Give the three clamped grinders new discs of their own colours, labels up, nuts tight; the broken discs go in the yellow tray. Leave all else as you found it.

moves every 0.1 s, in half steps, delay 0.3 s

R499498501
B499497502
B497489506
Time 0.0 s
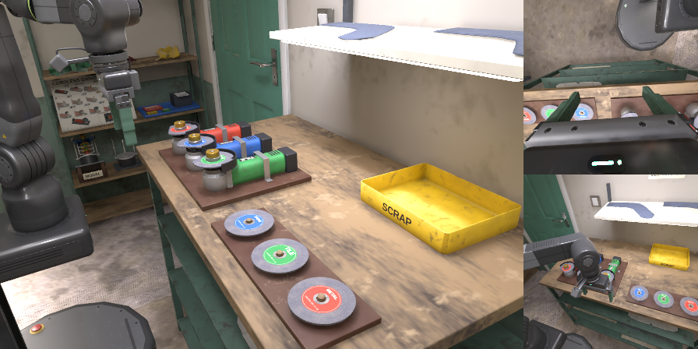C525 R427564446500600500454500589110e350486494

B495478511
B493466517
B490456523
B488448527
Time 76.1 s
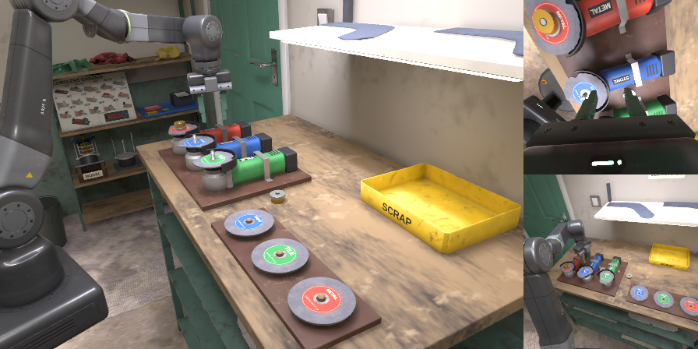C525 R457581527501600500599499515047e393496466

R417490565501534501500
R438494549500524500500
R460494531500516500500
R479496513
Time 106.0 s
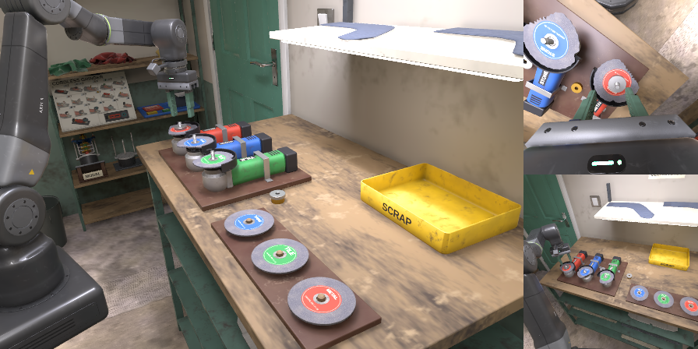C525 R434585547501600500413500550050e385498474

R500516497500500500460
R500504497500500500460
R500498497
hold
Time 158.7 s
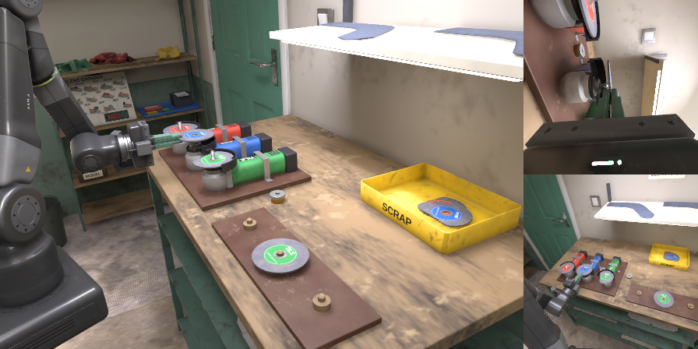C525 R440589511590505543504400503002e375494470

R503512500497500506500
R503510500
R503508500
R503508500
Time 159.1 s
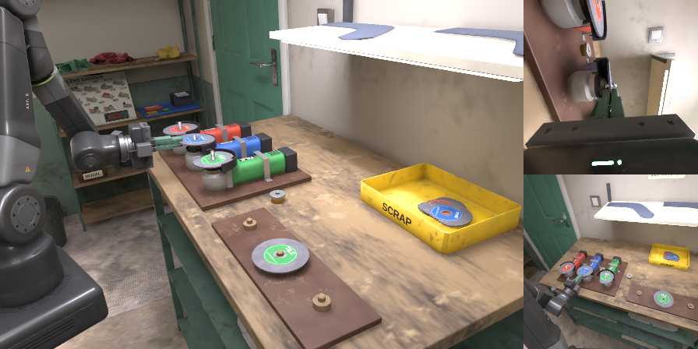C525 R441591511590510543509401505002e375494469

R501506499
R497504497
R496504496
R493504493
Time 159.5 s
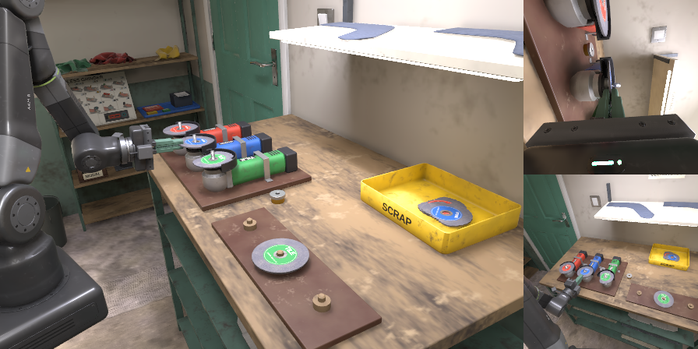C525 R441593511590510543509401505002e375495471

R494506495501500496500
R496506496504500490500
R500506497505500488500
R501506499504500490500
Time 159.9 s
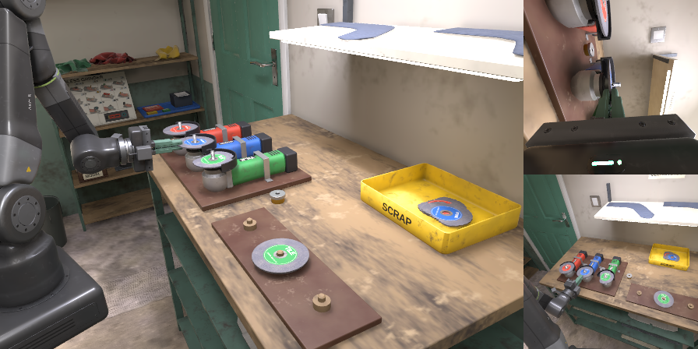C525 R440593511590508544507400504002e375496473

R501504499503500494500
R501502499
hold
R501500499500500500500
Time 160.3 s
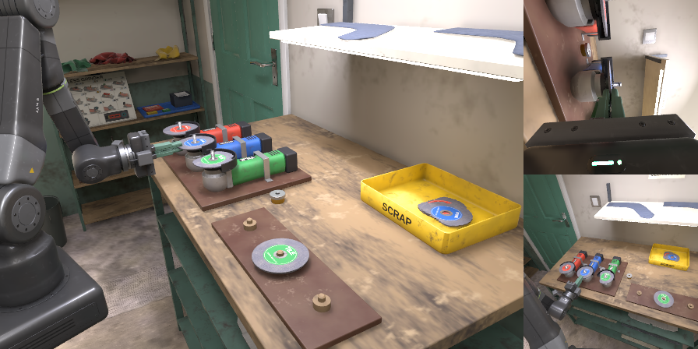C525 R440594511590500544499400500002e377501482

hold
hold
R501500499500500500514
hold
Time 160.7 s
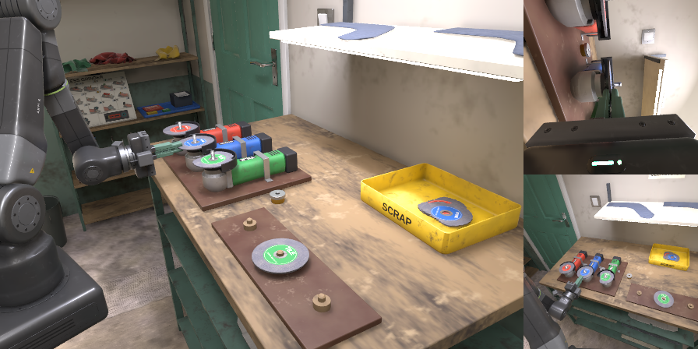C525 R440594511590499544499400500002e377501482

hold
hold
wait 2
R497500497
R484500491
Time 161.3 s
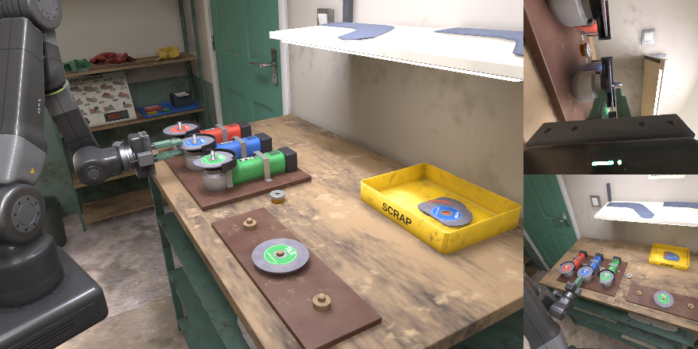C525 R440594511590500544499400500016e377501483

R470498483
R461492472
R463482463
R487462450
R515444437
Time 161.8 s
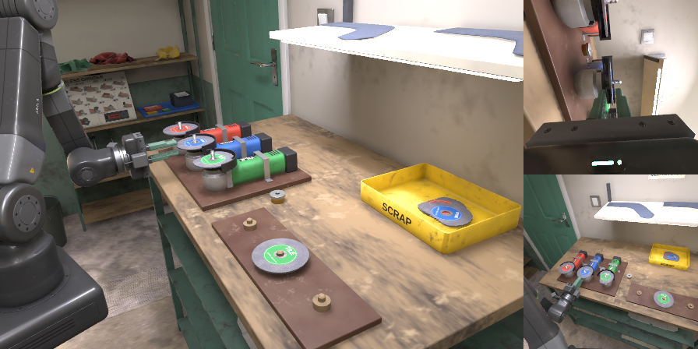C525 R435594507590500544499400500016e373500482

R535436421
R542440411
R543456404
R543474406
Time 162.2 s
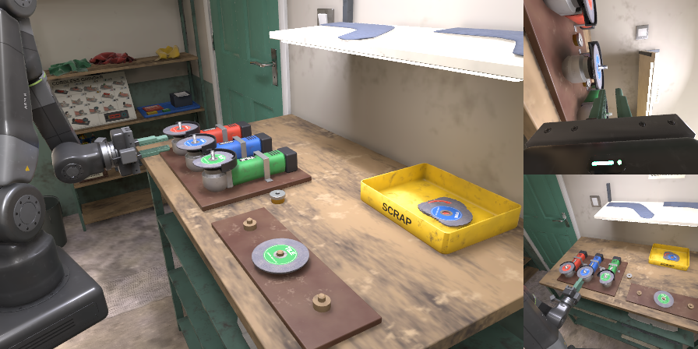C525 R436584495590500544499400500016e372491462

R534490428
R522498452
R509500478
hold
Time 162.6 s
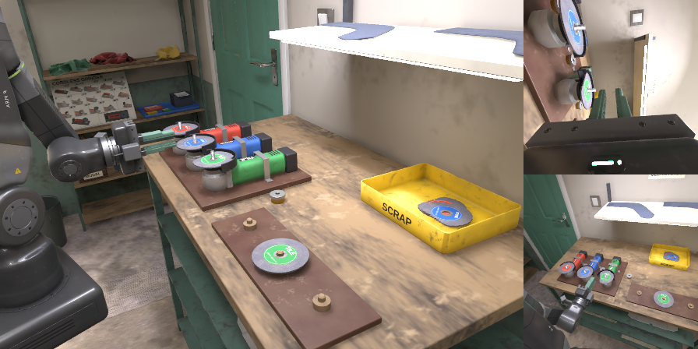C525 R445577476590500544499400500016e373486442

R500500500
hold
R500502500
R503516500
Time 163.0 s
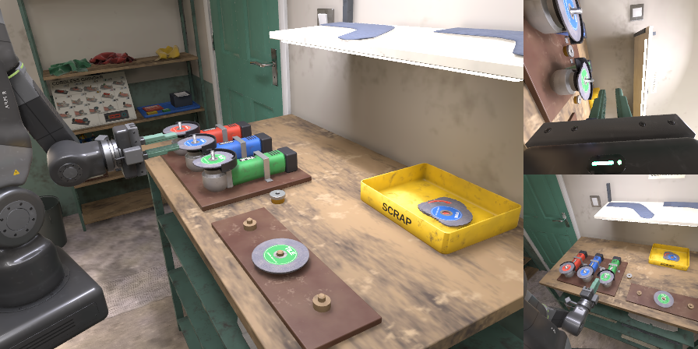C525 R446577473590500544499400500016e374486442

R506532503
R510548507
R512556508
R514558508
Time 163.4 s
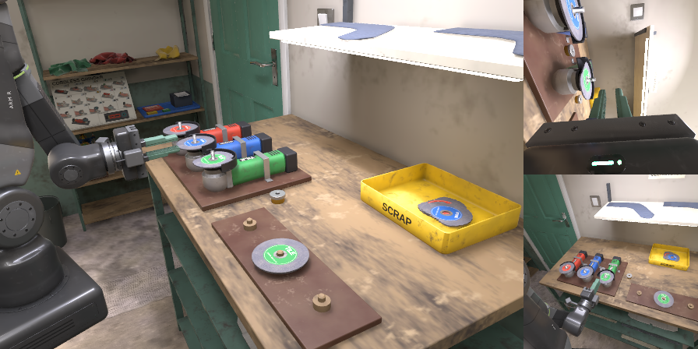C525 R447581473590500544499400500016e380489451

R517552508501502501500
R526532510
R533512514500500500500
R533502514
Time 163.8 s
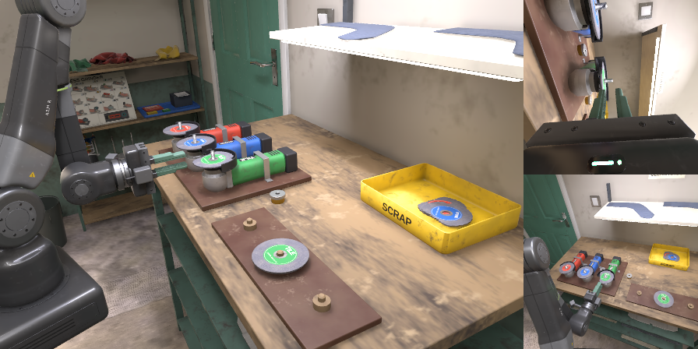C525 R450593475590500543500400500016e398503477

R527500512
R516498506
hold
R500498500
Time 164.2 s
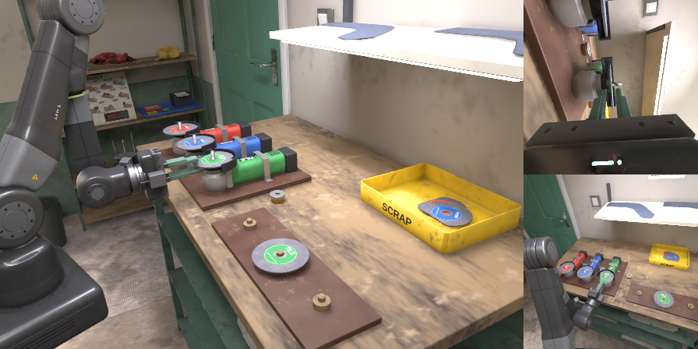C525 R457594479590500543500400500016e402504475

R499498501500500500484
hold
R499500499
hold
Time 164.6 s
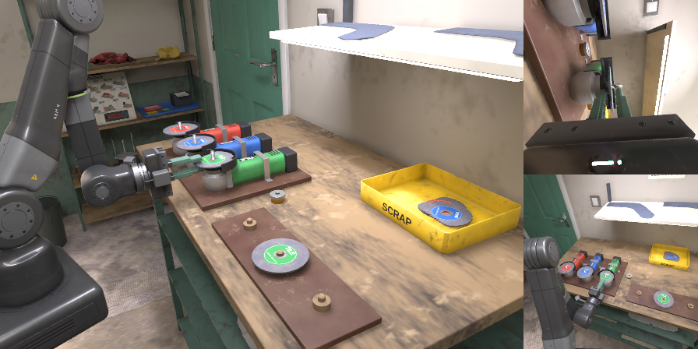C525 R457594479590500543500400500016e402503474

hold
hold
hold
hold
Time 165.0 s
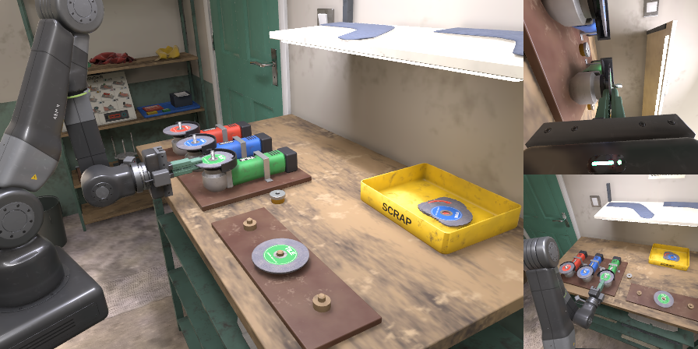C525 R457594479590500543500400500002e402503474

hold
hold
R497500500
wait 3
R499486499
R499470499
R499454499
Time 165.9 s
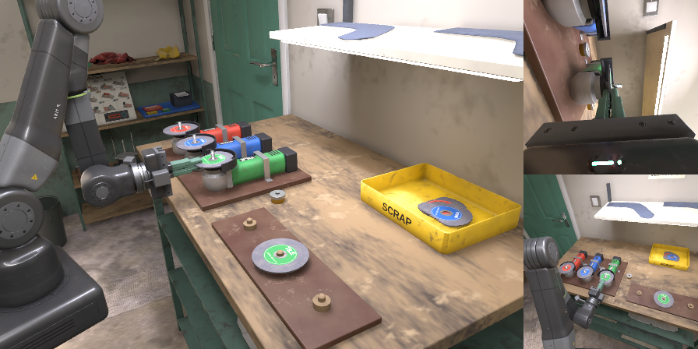C525 R457594479590500543500400500002e402503474

R503446497501502499500
R522434491504510493500
R548424484505522486500
R574418479506534481500
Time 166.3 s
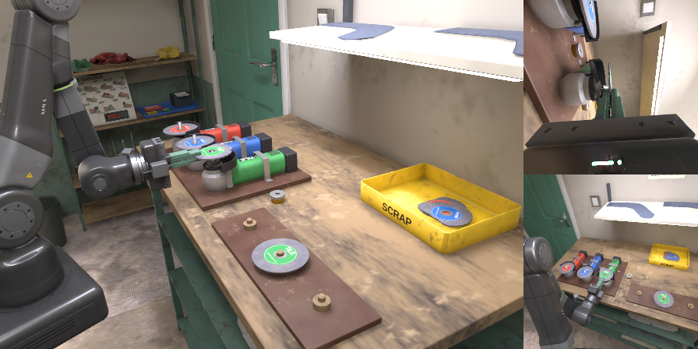C525 R458586479590500543500400500002e392494461

R592422471506546481500
R608440466502554489500
R616460463499558499500
R617482462497558509500
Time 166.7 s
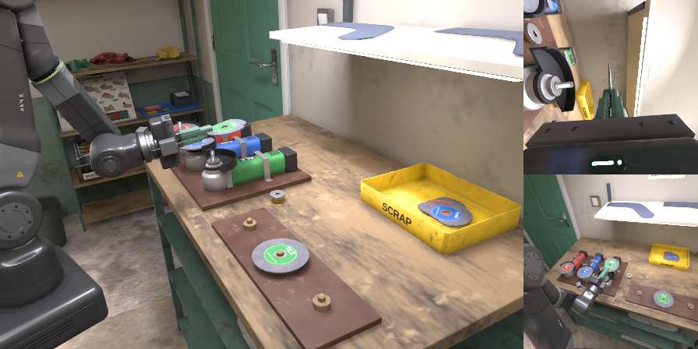C525 R472569474597487521488401497002e385489449

R616500463498556517500
R615510465502552524500
R613516466507546528500
R613520469510536531500
